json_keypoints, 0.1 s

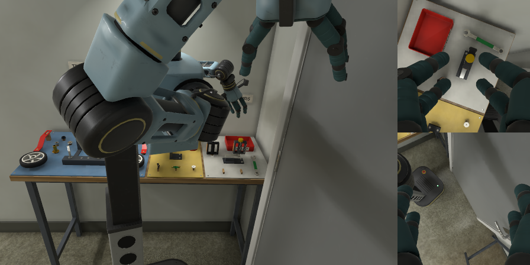R 143 -399 657, 42 29 -86, 71 -70 12, 112, tips 19 -66 131, 19 66 131, -19 66 131, -19 -66 131. L 449 260 278, 46 3 -89, 7 -100 0, 32, tips 19 25 131, 19 -24 131, -19 -24 131, -19 24 131. Base. Camera -116 -714 731, 32 83 -46, 94 -33 6
{"right": {"points": [92.6, -433.1, 760.2, 96.7, -352.7, 649.5, 190.1, -444.4, 664.7], "thumb": [18.6, -65.9, 131.1], "index": [18.6, 65.7, 131.2], "middle": [-18.6, 65.7, 131.2], "ring": [-18.6, -65.7, 131.2]}, "left": {"points": [393.8, 256.4, 383.9, 451.0, 234.4, 277.5, 447.3, 286.6, 277.6], "thumb": [18.6, 24.5, 131.1], "index": [18.6, -24.1, 131.2], "middle": [-18.6, -24.1, 131.2], "ring": [-18.6, 24.1, 131.2]}, "base": [0.0, 0.0, 0.000]}

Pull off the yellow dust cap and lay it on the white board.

{"right": {"points": [89.2, -433.7, 760.2, 93.7, -353.5, 649.4, 187.0, -445.1, 665.1]}, "left": {"points": [391.0, 256.0, 384.9, 448.7, 233.6, 278.8, 444.9, 286.2, 278.7], "thumb": [18.6, 24.4, 131.2], "index": [18.6, -24.3, 131.4], "middle": [-18.6, -24.3, 131.4], "ring": [-18.6, 24.3, 131.4]}, "base": [6.4, -0.3, -0.014]}
